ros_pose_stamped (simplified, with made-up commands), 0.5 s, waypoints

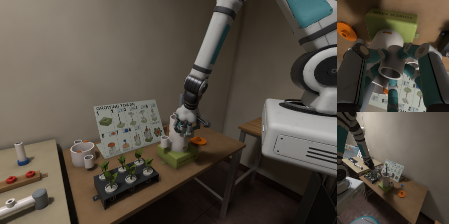R 463 -59 961, 26 -33 -91, 92 36 13, 36, tips 0 -26 146, 26 -9 146, 15 21 146, -16 21 146, -25 -8 146. Base. Camera 199 564 1254, 47 -83 -30, -86 -51 5
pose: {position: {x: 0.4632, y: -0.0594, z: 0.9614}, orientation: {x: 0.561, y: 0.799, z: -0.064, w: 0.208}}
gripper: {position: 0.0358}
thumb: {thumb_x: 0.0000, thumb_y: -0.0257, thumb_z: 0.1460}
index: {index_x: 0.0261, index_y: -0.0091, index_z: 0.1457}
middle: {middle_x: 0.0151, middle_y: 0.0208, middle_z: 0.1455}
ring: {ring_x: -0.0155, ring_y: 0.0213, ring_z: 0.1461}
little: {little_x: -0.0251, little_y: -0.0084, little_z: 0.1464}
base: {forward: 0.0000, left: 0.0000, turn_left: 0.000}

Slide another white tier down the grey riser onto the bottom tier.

pose: {position: {x: 0.4616, y: -0.0614, z: 0.9630}, orientation: {x: 0.561, y: 0.798, z: -0.065, w: 0.212}}
gripper: {position: 0.0214}
thumb: {thumb_x: 0.0000, thumb_y: -0.0099, thumb_z: 0.1375}
index: {index_x: 0.0040, index_y: -0.0032, index_z: 0.1347}
middle: {middle_x: 0.0010, middle_y: 0.0051, middle_z: 0.1346}
ring: {ring_x: -0.0022, ring_y: 0.0015, ring_z: 0.1340}
little: {little_x: -0.0012, little_y: -0.0032, little_z: 0.1334}
